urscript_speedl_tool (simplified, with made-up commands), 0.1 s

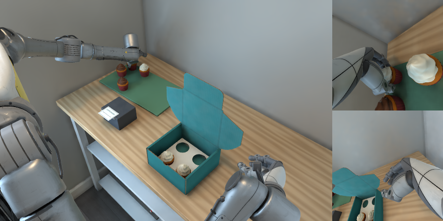R 202 655 493, -43 52 73, 90 14 42, 22, tips 15 32 134, 25 69 135, 6 70 135, -11 70 131. L -224 915 1410, -33 94 8, -24 0 -97, 48, tips 13 -18 134, 25 -82 135, 7 -82 135, -11 -45 64. Base. Camera 966, -2 67 74, 100 3 0

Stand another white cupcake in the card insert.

right: speedl(in_tool([0.000, 0.000, 0.000, 0.00, 0.00, 0.00]), a=5)
right: rq_move(201)
right: set_thumb([0.000, 0.000, 0.000])
right: set_index([0.000, 0.000, 0.000])
right: set_middle([0.000, 0.000, 0.000])
right: set_ring([0.000, 0.000, 0.000])
left: speedl(in_tool([-0.011, 0.005, -0.027, 0.01, -0.01, 0.04]), a=5)
left: rq_move(173)
left: set_thumb([0.000, 0.000, 0.000])
left: set_index([0.000, 0.000, 0.000])
left: set_middle([0.000, 0.000, 0.000])
left: set_ring([0.000, 0.000, 0.000])
set_base([0.000, 0.000, 0.00])
